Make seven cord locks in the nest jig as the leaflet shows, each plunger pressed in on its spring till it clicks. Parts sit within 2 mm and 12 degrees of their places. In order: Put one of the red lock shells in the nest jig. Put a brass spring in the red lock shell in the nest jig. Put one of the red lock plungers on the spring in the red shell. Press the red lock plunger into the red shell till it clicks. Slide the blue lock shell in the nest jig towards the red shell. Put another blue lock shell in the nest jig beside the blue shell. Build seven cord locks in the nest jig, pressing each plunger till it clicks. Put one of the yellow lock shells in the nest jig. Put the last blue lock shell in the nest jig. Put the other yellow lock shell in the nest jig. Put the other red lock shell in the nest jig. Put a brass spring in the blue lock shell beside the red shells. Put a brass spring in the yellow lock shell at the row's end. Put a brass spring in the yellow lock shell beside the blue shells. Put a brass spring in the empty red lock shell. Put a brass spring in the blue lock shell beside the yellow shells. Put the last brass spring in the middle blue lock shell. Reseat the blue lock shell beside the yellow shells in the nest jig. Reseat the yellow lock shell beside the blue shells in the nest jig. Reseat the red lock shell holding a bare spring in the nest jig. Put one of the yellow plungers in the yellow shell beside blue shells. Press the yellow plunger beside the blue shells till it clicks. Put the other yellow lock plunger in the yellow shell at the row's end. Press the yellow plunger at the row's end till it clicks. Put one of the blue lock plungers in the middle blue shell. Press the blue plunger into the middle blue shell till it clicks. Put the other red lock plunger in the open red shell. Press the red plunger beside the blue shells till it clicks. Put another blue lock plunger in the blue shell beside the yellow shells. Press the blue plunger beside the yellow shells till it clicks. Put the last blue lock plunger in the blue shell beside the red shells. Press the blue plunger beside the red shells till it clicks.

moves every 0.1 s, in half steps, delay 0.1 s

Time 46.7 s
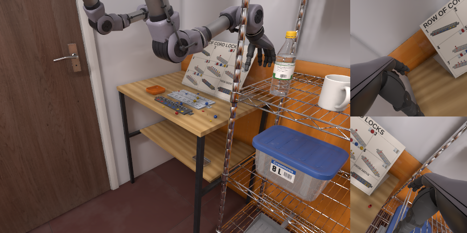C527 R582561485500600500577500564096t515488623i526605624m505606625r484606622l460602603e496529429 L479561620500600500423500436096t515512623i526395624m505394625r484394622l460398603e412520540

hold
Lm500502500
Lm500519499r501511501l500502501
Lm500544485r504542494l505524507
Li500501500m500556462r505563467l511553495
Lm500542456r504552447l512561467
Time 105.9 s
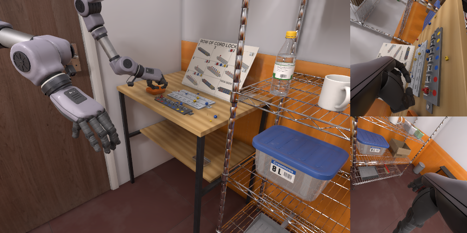C527 R448576372500600500594500465096t515488623i526605624m505606625r484606622l460602603e358505417 L479601533524586544403526502002t516466609i522441610m505457574r489460566l473462560e401502535

L497500504458450506500
L497504504458448506500
L498508502458448506500
L498514502460452507500
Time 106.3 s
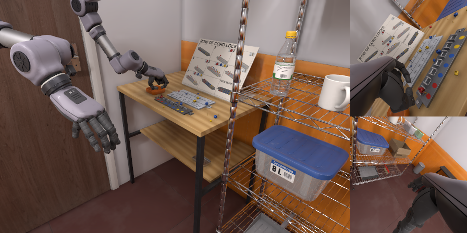C527 R448576372500600500594500465096t515488623i526605624m505606625r484606622l460602603e358505417 L478602533509597525408517465002t516466609i522441610m505457574r489460566l473462560e399502533

L497518504464458505500
L497524504475468505500
L498526502483476503500
L498520502491488502500
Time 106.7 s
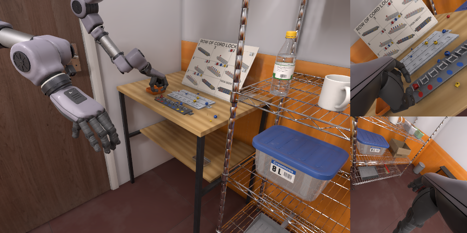C527 R448576372500600500594500465096t515488623i526605624m505606625r484606622l460602603e358505417 L477606532501600503421503439002t516466609i522441610m505457574r489460566l473462560e400503531

L500510502
hold
L500500500500500500500
hold
L500500500
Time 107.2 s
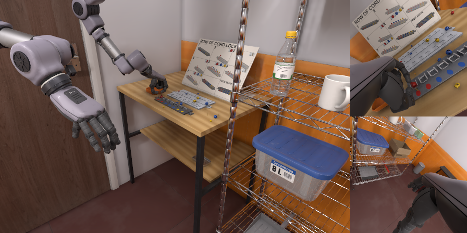C527 R448576372500600500594500465096t515488623i526605624m505606625r484606622l460602603e358505418 L477608532500600500423500436002t516466609i522441610m505457574r489460566l473462560e401505531

L500502500
L500510500
L498516500
L500514500
L500508502
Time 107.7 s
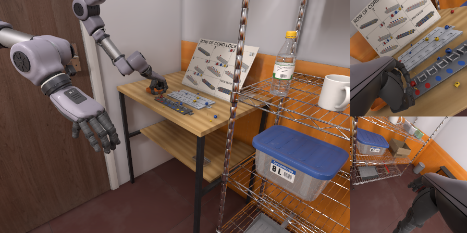C527 R448576372500600500594500465096t515488623i526605624m505606625r484606622l460602603e358505418 L477610532500600500423500436002t516466609i522441610m505457574r489460566l473462560e401506530

L500506502
L500506500
L500508500
L500512500i500499500
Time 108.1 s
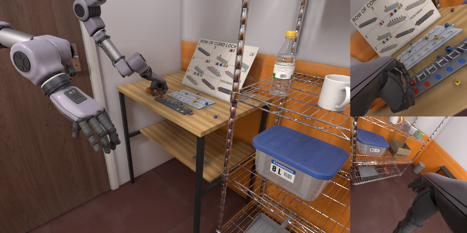C527 R448576372500600500594500465096t515488623i526605624m505606625r484606622l460602603e358505418 L477611532501600500423500436002t516466609i522441609m505457574r489460566l473462560e402507530

L500514502
L498516500
L494516499i500496504
L494518499i500495506
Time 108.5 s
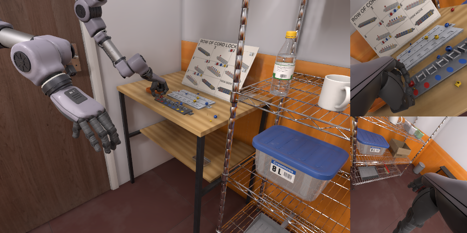C527 R448576372500600500594500465096t515488623i526605624m505606625r484606622l460602603e358505418 L478613533501600500423501437001t516466609i522444605m505457574r489460566l473462560e403507531

hold
Li500494508
Li501492509
Li501491509
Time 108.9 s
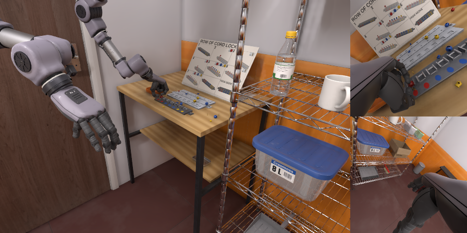C527 R449576372500600500594500465096t515488623i526605624m505606625r484606622l460602603e358505418 L478613533502600500423501436001t516466609i522445605m505457574r489460566l473462560e403508531

L491512496i501490510
L489506494i501489510
L489504494i501489510
L491504494i501489508
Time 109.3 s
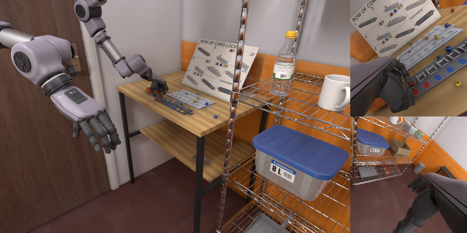C527 R448576372500600500594500465096t515488623i526605624m505606625r484606622l460602603e358505417 L477612532502600500423501437001t516466609i522443609m505457574r489460566l473462560e402507530

L493504497
L494504497i501491505
L496502497
L498502500i501493503
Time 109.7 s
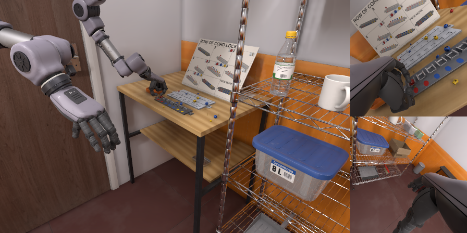C527 R448576372500600500594500465096t515488623i526605624m505606625r484606622l460602603e358505417 L476611532501600500423501437003t516466609i522439612m505457574r489460566l473462560e401506530

L500502500i500495502
L500500500i500497501
L500494500i500498500
L500488500i500500499
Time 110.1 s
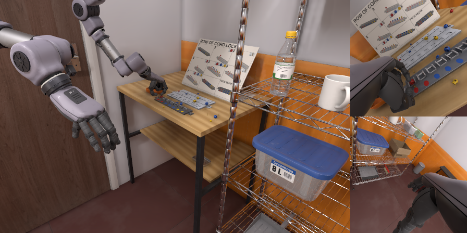C527 R448576372500600500594500465096t515488623i526605624m505606625r484606622l460602603e358505418 L476611532501600500423501436005t516466609i522436613m505457574r489460566l473462560e401506530

L500486500i500503498
L498488500i500505497
Li500505497
hold
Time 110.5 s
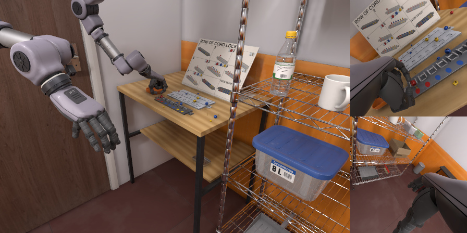C527 R448575372500600500594500465096t515488623i526605624m505606625r484606622l460602603e358505418 L476608532500600500423500437004t516466609i522437612m505457574r489460566l473462560e400504530

hold
L502488500
L505476497500502500500t500503500i500498500
L518468489500510500500t500504500i500496500
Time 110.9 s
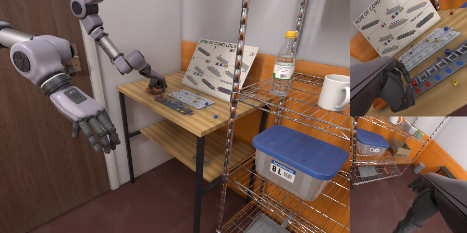C527 R448575372500600500594500465096t515488623i526605624m505606625r484606622l460602603e358505417 L476607531500600500423500436003t516466609i522441610m505457574r489460566l473462560e399504530

L533470478500518500500t500504500
L549476467500528500500
L558484460500532500500
L561492459500534500500
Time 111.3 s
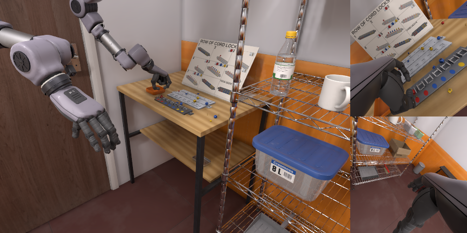C527 R448575372500600500594500465096t515488623i526605624m505606625r484606622l460602603e358505417 L482601527500600500416500446008t515470609i522437610m505457574r489460566l473462560e399503530

L561496459500536500500
L561504459500536500500
L563510459500536500500
L558516464500532500500
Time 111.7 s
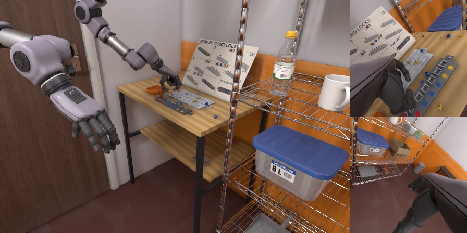C527 R448575372500600500594500465096t515488623i526605624m505606625r484606622l460602603e358505418 L496601517500600500404500472009t515470609i522437610m505457574r489460566l473462560e406512527

L549522468500528500500
L535526476500520500500
L523526484500512500500
L512520492500506500500
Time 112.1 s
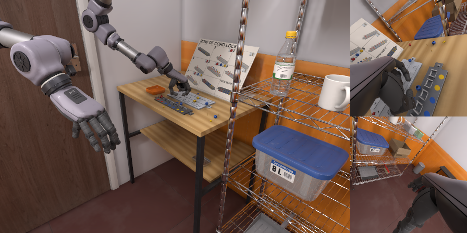C527 R448575372500600500594500465096t515488623i526605624m505606625r484606622l460602603e358505418 L505605512500600500401500489009t515470609i522437610m505457574r489460566l473462560e411518525

L502512498
hold
hold
hold
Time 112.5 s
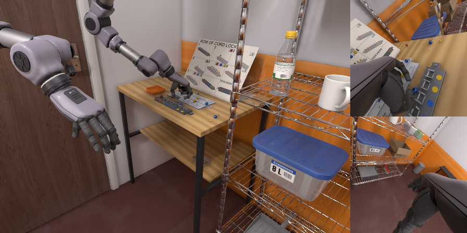C527 R448576372500600500594500465096t515488623i526605624m505606625r484606622l460602603e358505418 L506608511500600500400500491009t515470609i522437610m505457574r489460566l473462560e413520524

L502508500500508500500
L502516500500512500500
L500520502500510500500
L500520500
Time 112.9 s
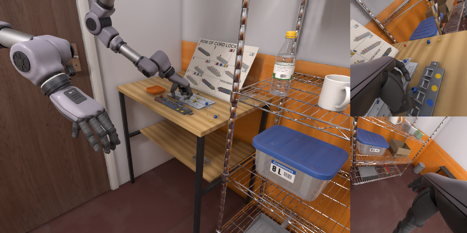C527 R448576372500600500594500465096t515488623i526605624m505606625r484606622l460602603e358505417 L507609511500600500400500496009t515470609i522437610m505457574r489460566l473462560e414520525

L498518500
L500512500
L500510500
L500506500
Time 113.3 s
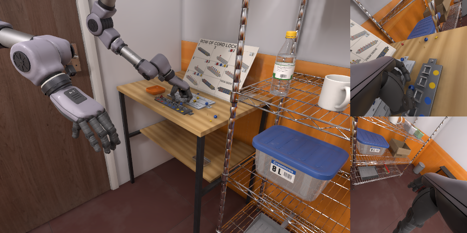C527 R448575372500600500594500465096t515488623i526605624m505606625r484606622l460602603e358505418 L506613511500600500400500498009t515470609i522437610m505457574r489460566l473462560e416521524

hold
hold
Lt500496500i500502500
Lt500493500i500505500
hold
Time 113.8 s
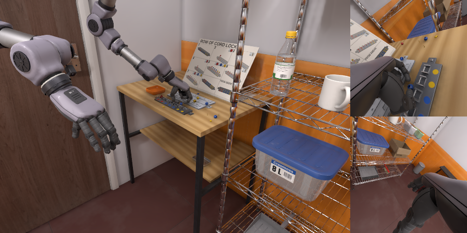C527 R448576372500600500594500465096t515488623i526605624m505606625r484606622l460602603e358505418 L506613511500600500400500498008t515470609i522437610m505457574r489460566l473462560e416521524

Li499505500
Li499505500
Lt500499500i500505500
Lt500502499i500501499
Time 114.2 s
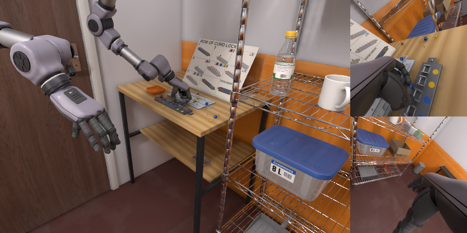C527 R448576372500600500594500465096t515488623i526605624m505606625r484606622l460602603e358505418 L506613511500600500400500498000t515464609i522443610m505457574r489460566l473462560e416521524

Lt501498498i500502498m500500499r500500499l500500499
Li500502498m500500497r500500497l500500497
Lt501496499i500503499
Lm500500497r500500497
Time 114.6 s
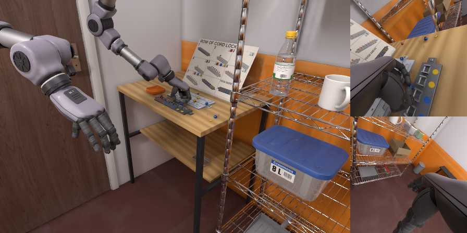C527 R448576372500600500594500465096t515488623i526605624m505606625r484606622l460602603e358505417 L506613511500600500400500498000t516465608i522444609m505456573r489460565l473462559e416521524

Lm500500497r500500497l500500498
Lm500500497l500500498
L500498500i500504498m500500497r500499498
L500488500
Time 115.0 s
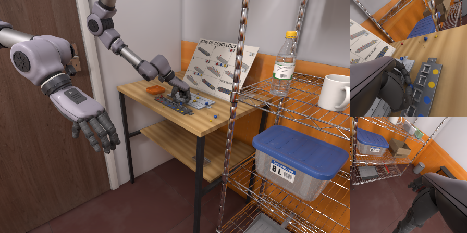C527 R448576372500600500594500465096t515488623i526605624m505606625r484606622l460602603e358505417 L506613511500600500400500498000t516465609i522444610m505456569r489460561l473462556e416521524

L500474500500498500500m500499498r500499499l500499499
L495466503500490500500
L489468504500478500500
L485476505500470500500
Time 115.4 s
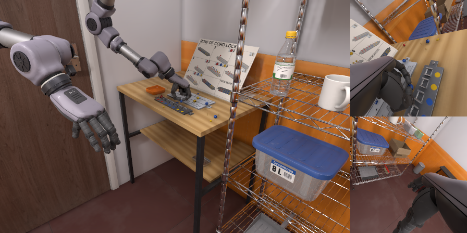C527 R448576372500600500594500465096t515488623i526605624m505606625r484606622l460602603e358505417 L506609511500600500400500495000t516465609i522444610m505456566r488459559l473462554e414520525

L485484505500464500500
L484490507500462500500
L482494507500460500500
L482496507500462500500
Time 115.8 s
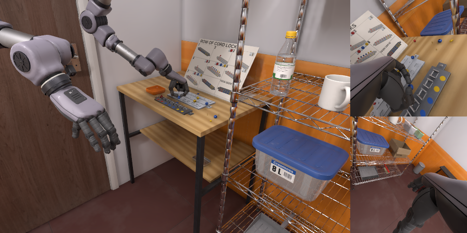C527 R448576372500600500594500465096t515488623i526605624m505606625r484606622l460602603e358505418 L503605513500600500405500467000t515465609i522444610m505455566r488459559l473461554e409518520

L483500505500462500500
L483504505500462500500
L483506505500462500500
L484510507502464500500
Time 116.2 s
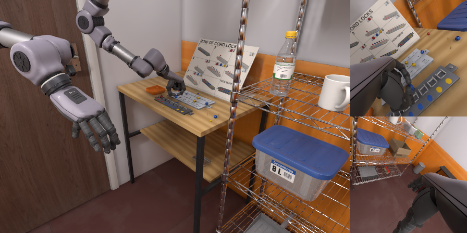C527 R448576372500600500594500465096t515488623i526605624m505606625r484606622l460602603e358505418 L499605514500600499416500445000t515465609i522444610m505455566r488459559l473461554e408519515

L487514506502468500500
L489516504500476500500
L491518502500482500500
L495514503
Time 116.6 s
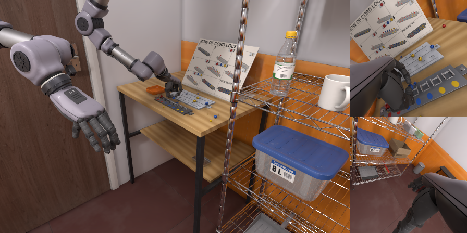C527 R448575371500600500594500465096t515488623i526605624m505606625r484606622l460602603e358505418 L496607515501600500431500428000t515465609i522444610m505455566r488459559l473461554e409520511

L500510500
L500504500
hold
hold
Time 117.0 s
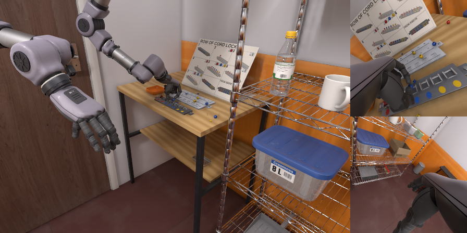C527 R448576372500600500594500465096t515488623i526605624m505606625r484606622l460602603e358505418 L496610515500600500434500425000t515465609i522444610m505455566r488459559l473461554e410521510

L500502500
L500506500
L498510500
L498512500
L500512500
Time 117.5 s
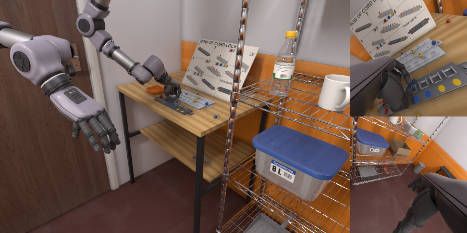C527 R448576372500600500594500465096t515488623i526605624m505606625r484606622l460602603e358505418 L496611515500600500434500425000t515465609i522444610m505455566r488459559l473461554e410521510

L502510500
L500510500
L500508500
L500506500t500497498i500503498
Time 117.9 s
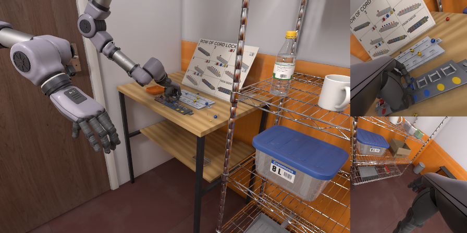C527 R448576372500600500594500465096t515488623i526605624m505606625r484606622l460602603e358505418 L496613515500600500434500425000t515465609i522444610m505455566r488459559l473461554e411522510

Lt500499499i500501499
Lt501500500i500499500
Lt500501500
Li500499500
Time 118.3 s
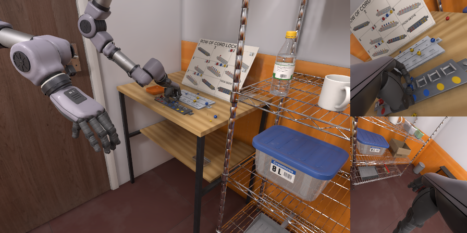C527 R448576372500600500594500465096t515488623i526605624m505606625r484606622l460602603e358505418 L496614515500600500433500425000t516465608i522444610m505455566r488459559l473461554e412522510

Lt500502500i500498500
Lt500503500i500497500
Lt500504500i500495500m500500501r500500501l500500501
Lt500502500m500501504r500501503l500501503
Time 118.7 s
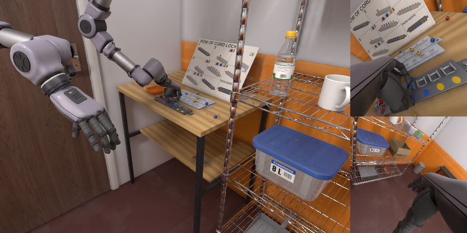C527 R448576372500600500594500465096t515488623i526605624m505606625r484606622l460602603e358505418 L496614515500600500433500425004t515467608i522441610m505455566r488459559l473461554e412522510

Lm500501505r500501505l500501504
Lm500500505r500501505
L500498500m500500504l500500502
L500494500m500500503r500500502l500500502
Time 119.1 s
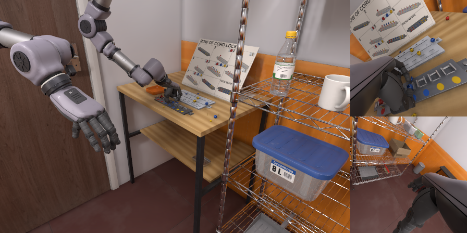C527 R448576372500600500594500465096t515488623i526605624m505606625r484606622l460602603e358505418 L496614515500600500433500425007t515469608i522438610m505456572r489460565l473462558e412522510

L500490500
L498488500
L500488500500498500500
L500488500
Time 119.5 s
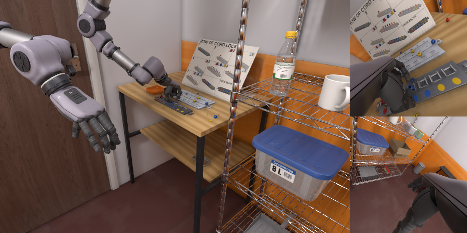C527 R448576372500600500594500465096t515488623i526605624m505606625r484606622l460602603e358505417 L495612515500600500434500425007t515469608i522438610m505456574r489460566l473462560e411522510

L500488500
L500488500
L500490500
L500494500
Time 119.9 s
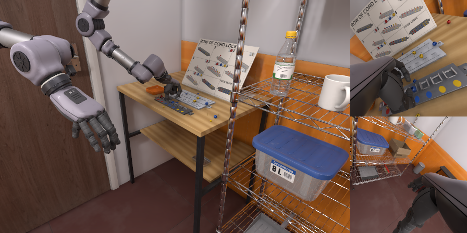C527 R448576372500600500594500465096t515488623i526605624m505606625r484606622l460602603e358505417 L496609515500600500434500425007t515469608i522438610m505456574r489460566l473462560e409521510

hold
hold
L502486500
L506472499t500502500i500498500
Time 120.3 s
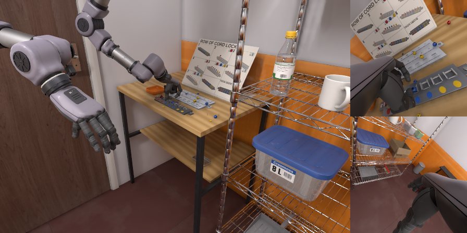C527 R448576372500600500594500465096t515488623i526605624m505606625r484606622l460602603e358505417 L496609515500600500434500425007t515469608i522438610m505456574r489460566l473462560e409521510

L529464497500494500500
L556466494500486500500i500499500
L587472490500478500500
L604482489500474502500
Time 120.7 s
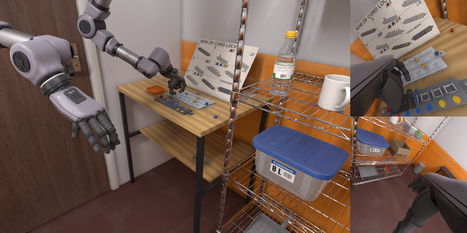C527 R448576372500600500594500465096t515488623i526605624m505606625r484606622l460602603e358505417 L503602514500600500439500421009t515471608i522436610m505456574r489460566l473462560e411522509

L610494488500472502500
L612502491500472500500
L601514491500476500500
L589522492502478500500
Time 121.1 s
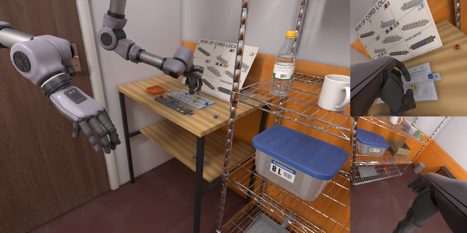C527 R448575372500600500594500465096t515488623i526605624m505606625r484606622l460602603e358505418 L526601512500600499456499410009t515471608i522437610m505456574r489460566l473462560e433534505

L562528493502484500500
L538528495500490500500
L516522499
L504512501
